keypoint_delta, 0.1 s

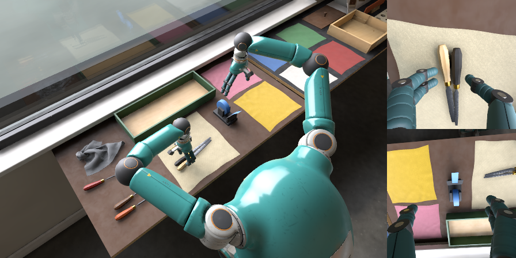R 184 868 911, 0 100 0, -79 0 -61, 126, tips 0 -75 146, 12 74 147, -12 74 147. L -62 1077 648, 1 100 0, -62 1 78, 51, tips 0 35 145, 12 -34 147, -12 -34 147. Base. Camera 1119, -2 80 60, 100 2 0

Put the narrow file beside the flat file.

L500500495496499506506499493t500504500i500496500m500496500
